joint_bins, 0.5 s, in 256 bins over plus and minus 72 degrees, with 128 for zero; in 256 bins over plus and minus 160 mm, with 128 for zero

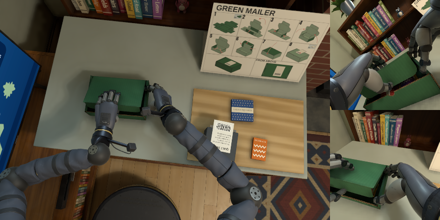R joints 55 31 -64 93 44 -51 73, 614 -22 243, 0 58 -82, 100 -3 -2, 81, tips 19 0 125, 23 96 125, 4 96 125, -13 96 121, -28 97 106. L joints 41 30 -64 115 -16 -78 71, 584 82 274, 57 2 -82, -82 -3 -57, 51, tips 15 -14 124, 21 -80 126, 4 -80 126, -13 -80 122, -27 -82 109. Torso joints 651. Base. Camera 351 -127 1214, 24 3 -97, 11 -99 0

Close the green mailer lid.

128 128 128 128 128 128 128 216 128 128 128 128 128 128 128 128 128 128 128 128 128 128 128 124 130 124 128 114 132 136 128 128 128 128 128 128 128 128 128 127 128 128 128 128 128 128 128 128 128 128
